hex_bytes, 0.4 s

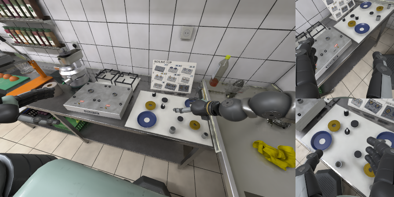R 204 417 355, -34 68 65, 90 2 44, 99, tips 0 -61 145, 23 56 146, 0 56 146, -23 56 146. L -398 314 266, 64 51 58, 50 30 -82, 126, tips 0 76 145, 23 -74 147, 0 -74 147, -23 -74 147. Base. Head 16 45. Camera 1473, 0 71 71, 100 0 0

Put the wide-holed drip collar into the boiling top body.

78192D8AF5F96DDAA16E280087980A800741806800741806800741806800800800800800800000800800800800800800800800800800800800800800800800800
